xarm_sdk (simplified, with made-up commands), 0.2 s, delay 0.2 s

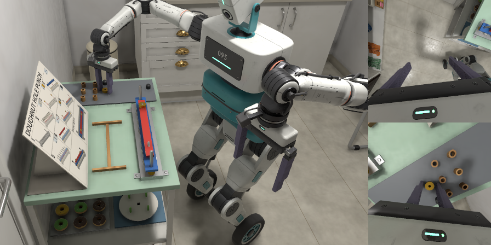R 413 -448 23, 0 0 -100, 44 -90 0, 42. L 430 449 300, 0 0 -100, 0 -100 0, 128. Base. Camera 998 816 972, -50 -59 -64, -79 61 6
right.set_servo_cartesian([412.7, -447.9, 23.1, -179.9, -0.1, 26.3])
right.set_gripper_position(276)
left.set_servo_cartesian([429.7, 449.2, 300.2, 179.9, 0.0, 0.0])
left.set_gripper_position(850)
base.move(0.0, 0.0, 0.0)

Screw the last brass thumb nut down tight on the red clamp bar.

right.set_servo_cartesian([413.2, -447.5, 22.7, -179.9, -0.2, 26.3])
right.set_gripper_position(117)
left.set_servo_cartesian([429.8, 449.2, 300.1, 179.9, 0.0, 0.0])
base.move(-0.3, 0.0, 0.0)
